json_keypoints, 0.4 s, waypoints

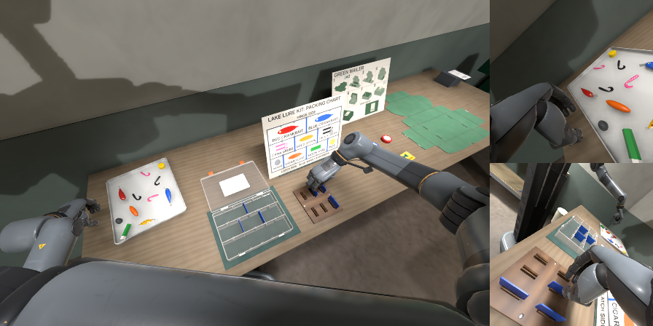R 507 -254 76, 0 0 -100, -51 86 0, 13, tips 17 32 123, 25 62 125, 6 62 125, -13 41 67. L 282 572 98, 4 2 -100, -87 -50 -4, 34, tips 17 -21 123, 26 -72 124, 6 -72 124, -13 -40 66. Base. Head 6 54. Camera 123 7 729, 58 6 -81, 10 -99 0
{"right": {"points": [507.3, -254.2, 195.5, 515.5, -268.1, 75.4, 498.5, -239.4, 75.6], "thumb": [17.1, 32.1, 123.5], "index": [24.9, 62.0, 124.7], "middle": [5.6, 61.8, 124.8], "ring": [-13.1, 40.5, 66.7]}, "left": {"points": [277.7, 569.4, 217.7, 258.7, 558.4, 96.7, 305.4, 585.3, 98.9], "thumb": [17.1, -21.4, 123.2], "index": [25.8, -71.7, 124.3], "middle": [5.6, -71.9, 124.1], "ring": [-13.1, -40.2, 66.4]}, "base": [0.0, 0.0, 0.000], "head": [0.105, 0.946]}

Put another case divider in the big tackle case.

{"right": {"points": [507.1, -254.1, 165.9, 515.2, -268.0, 45.9, 498.6, -239.9, 46.0], "thumb": [17.2, 32.2, 123.5], "index": [24.9, 61.0, 124.7], "middle": [5.6, 60.8, 124.8], "ring": [-13.2, 40.2, 66.4]}, "left": {"points": [277.8, 569.7, 217.5, 258.6, 558.6, 96.5, 305.6, 585.6, 98.8], "thumb": [17.1, -21.2, 123.3], "index": [25.6, -71.9, 124.3], "middle": [5.6, -72.1, 124.2], "ring": [-13.1, -40.4, 66.8]}, "base": [0.1, -0.1, 0.000]}
